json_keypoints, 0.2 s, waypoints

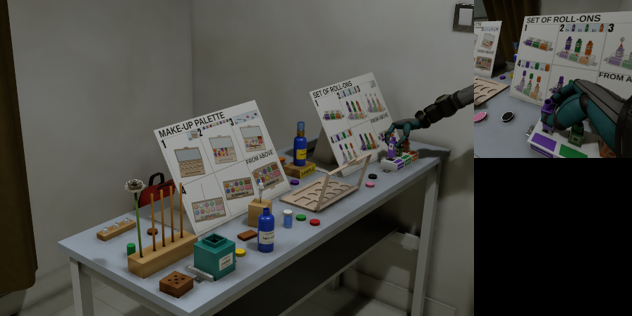R 554 -77 88, 6 69 -72, 100 -3 5, 16, tips 12 24 104, 17 53 105, 4 53 105. Base. Camera -245 1762 739, 59 -73 -34, -78 -63 0
{"arm": {"points": [546.9, -159.7, 175.0, 535.7, -76.3, 87.6, 571.7, -77.5, 89.3], "thumb": [12.3, 24.3, 104.0], "index": [17.4, 52.6, 105.3], "middle": [3.5, 53.4, 104.9]}, "base": [0.0, 0.0, 0.000]}

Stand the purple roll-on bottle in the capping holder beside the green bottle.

{"arm": {"points": [550.6, -160.1, 172.7, 543.8, -76.8, 86.0, 565.3, -77.3, 86.5], "thumb": [14.6, 39.3, 99.2], "index": [16.9, 41.8, 101.7], "middle": [3.7, 48.7, 103.1]}, "base": [0.0, -0.2, 0.000]}
